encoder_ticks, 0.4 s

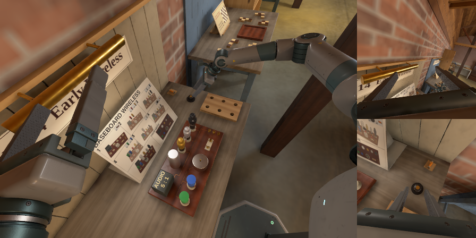R joints 48 73 -64 87 -96 46 -8, 640 -562 77, 47 16 -87, 32 -95 -1, 53. L joints 82 45 -52 120 71 -39 -130, 633 33 617, 54 -84 -7, -76 -52 40, 128. Torso joints 831. Base. Camera 377 123 800, 30 -51 -81, -90 -42 -7
2598,2883,1320,3039,956,2567,1955,53,2977,2556,1461,3414,2855,1599,569,128,831,0,0,2048

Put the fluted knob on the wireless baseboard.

2593,2865,1316,3016,933,2557,1977,53,2977,2556,1461,3415,2854,1599,570,128,831,0,0,2048
